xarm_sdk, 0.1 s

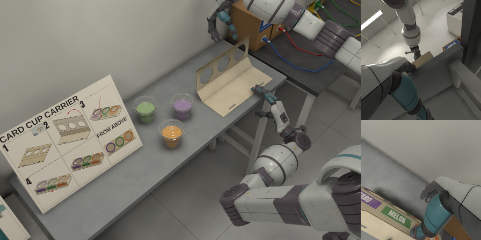R 915 -87 1031, -55 -8 -83, 82 14 -55, 84, tips 21 5 153, 30 110 154, 5 110 155. L 703 -126 793, 96 15 -24, -23 -3 -97, 119, tips 22 14 152, 30 -130 153, 6 -130 154. Base. Camera -16 805 1982, 53 -38 -76, -58 -82 0
right.set_servo_cartesian([915.1, -87.5, 1030.8, -146.5, -0.7, 99.5])
right.set_gripper_position(602)
right.move_thumb(21.4, 5.4, 153.2)
right.move_index(29.7, 110.1, 154.4)
right.move_middle(5.4, 110.0, 154.6)
left.set_servo_cartesian([702.5, -126.1, 793.2, -103.6, 0.5, -81.4])
left.set_gripper_position(850)
left.move_thumb(21.5, 13.7, 151.8)
left.move_index(30.0, -130.0, 153.2)
left.move_middle(5.7, -130.4, 154.4)
base.move(0.0, 0.0, 0.0)

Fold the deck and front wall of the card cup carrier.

right.set_servo_cartesian([921.9, -89.1, 1022.3, -144.1, -0.4, 99.4])
right.set_gripper_position(605)
right.move_thumb(21.2, 4.6, 153.2)
right.move_index(29.6, 110.3, 154.4)
right.move_middle(5.5, 110.2, 154.6)
left.set_servo_cartesian([703.5, -125.0, 783.9, -103.8, 1.1, -81.4])
left.set_gripper_position(776)
left.move_thumb(21.5, 13.6, 151.9)
left.move_index(29.0, -112.5, 157.2)
left.move_middle(5.7, -128.2, 154.7)
base.move(-0.3, 0.0, 0.0)
